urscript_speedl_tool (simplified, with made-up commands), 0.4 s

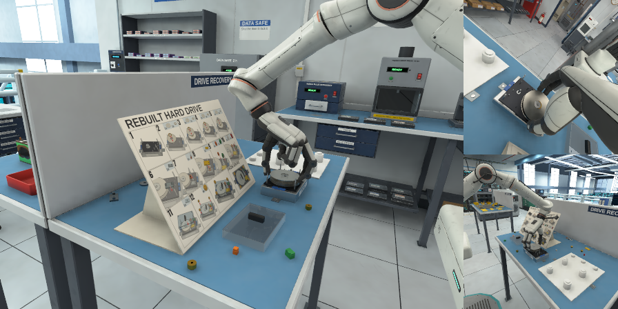R 178 312 799, 1 100 0, 94 -1 -34, 87, tips 21 12 177, 33 120 178, 9 119 178, -14 60 82, -31 59 74. Base. Camera 369, 1 31 95, 100 -4 0

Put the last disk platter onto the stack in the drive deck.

speedl(in_tool([0.002, 0.005, 0.005, 0.00, 0.00, 0.00]), a=5)
rq_move(121)
set_thumb([0.000, 0.000, 0.000])
set_index([0.000, 0.000, 0.000])
set_middle([0.000, 0.000, 0.000])
set_ring([0.000, 0.000, 0.000])
set_little([0.000, 0.000, 0.000])
set_base([0.000, 0.000, 0.000])
